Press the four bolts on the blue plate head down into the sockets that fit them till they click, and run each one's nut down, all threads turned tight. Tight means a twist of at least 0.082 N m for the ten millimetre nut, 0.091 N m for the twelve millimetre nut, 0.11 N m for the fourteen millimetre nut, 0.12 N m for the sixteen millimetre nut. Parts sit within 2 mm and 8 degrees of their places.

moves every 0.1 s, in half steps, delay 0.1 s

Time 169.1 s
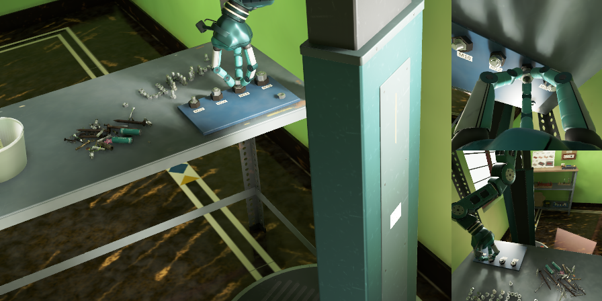C533 R481705650501600499598500518018t500483652i515508652m485509652e499626591

R500500500502612501500t500504498i495496497m506496497
R500500500500606500500t500501500i499500500m501500500
R500500500500562500500t500499500i501500500m499500500
R500500500500484500500t500498500i501501500m499501500
R500500500500420500500t500498500i502501500m498501500
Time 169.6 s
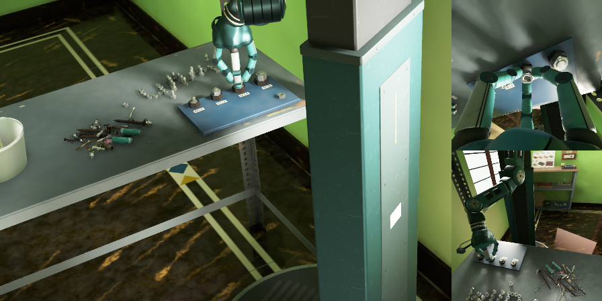C533 R481705650500600499591500459021t500481652i516509652m484509652e499629580

R500500500500392500500t500497500m497501500
R500500500500386500500t500495500i504502500m495503500
R500500500500384500500i504502500
R500500500499382502500t500497500
R500500500498384501500
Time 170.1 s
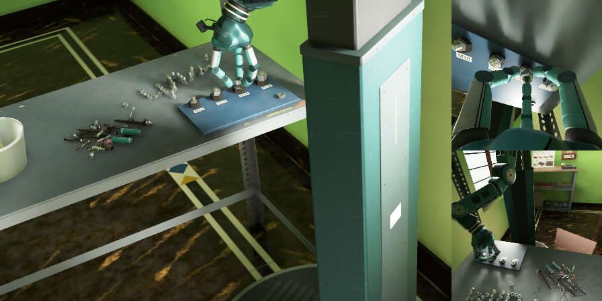C533 R481705650500600501583499556031t500476652i520512652m479512652e498623598

R498498501498386499500t500499500
R498498501498384499500
R498500499500384500500
R500500500500384500500
R500498500500384500500
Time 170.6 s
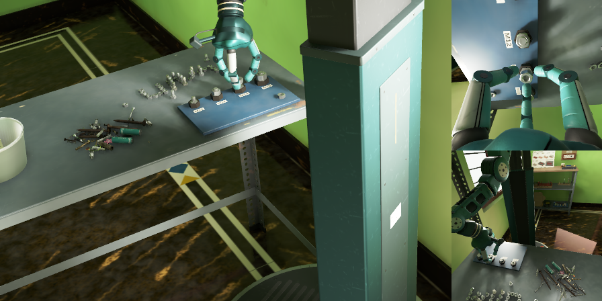C533 R481705650500600500494500600033t500475652i521512652m478512652e491617610

R498498499500384500500
R498500499500384500500
R500500500500384500500
R500500500501386498500
R501500498501384498500
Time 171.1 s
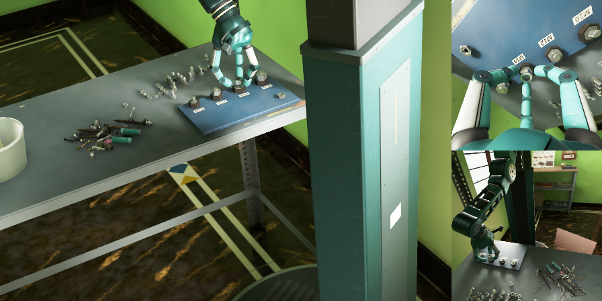C533 R481705651499600500411500545033t500475652i521512652m478512652e486621602

R501500498500384500500
R501500498500386500500
R501500498500386500500
R501500498500384500500
R501500498502384501500
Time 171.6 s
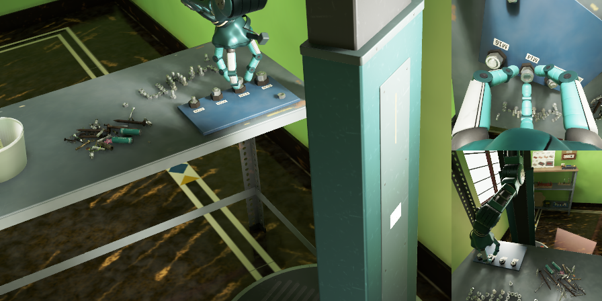C533 R481705650500600499416499446033t500475652i521512652m478512652e492628584

R501502498502384501500
R501502498502392501500t500505500i496498500m504498500
R501500498499402502500m508495500
R500500500499420502500
R501500502502478501500t500505500i496498500m504498500
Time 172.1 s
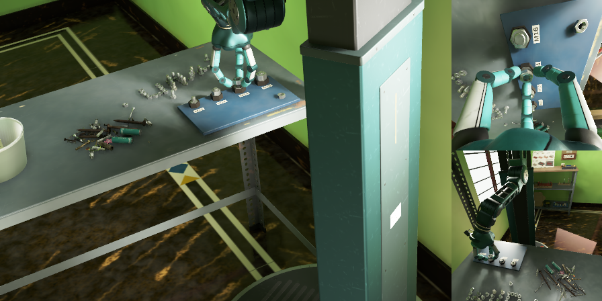C533 R481705650500600499492499400023t500480652i518510652m484509652e497630572

R502500501500540500500t500505500i496498500m503498500
R500500500500582500500i496498500m500500499
R500502500501604498500t500502498i497498498m505497498
R500502500501614498500t500506496i492496495m510494495
R500500500501618498500t500510495i489494493m514492493
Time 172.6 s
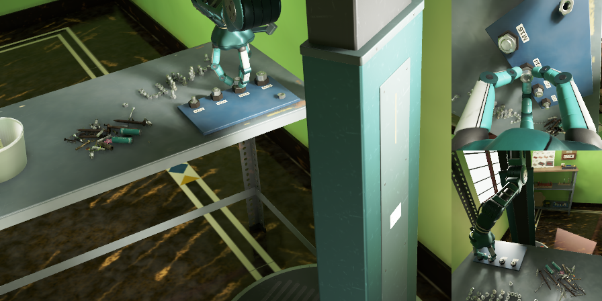C533 R481705650500600500431499427020t500481652i516509652m485509652e494629579

R499500502500618500500
R500500500500616500500t500509496i490494495
R500498500498616499500m512493494
R500498500498616499500
R500500500498616499500
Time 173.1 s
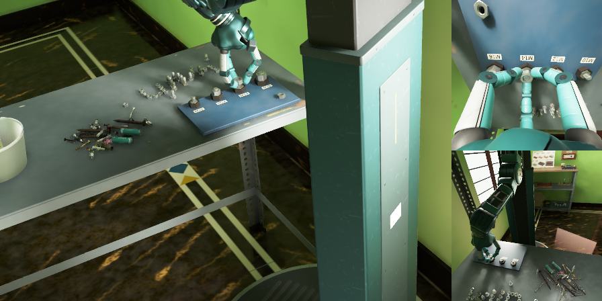C533 R481705650500600500403500524018t500482652i515509652m486508652e487623597

R500500500498616499500
R500498500500616500500
R500498500500616500500
R500498500500616500500
R500500500500616500500
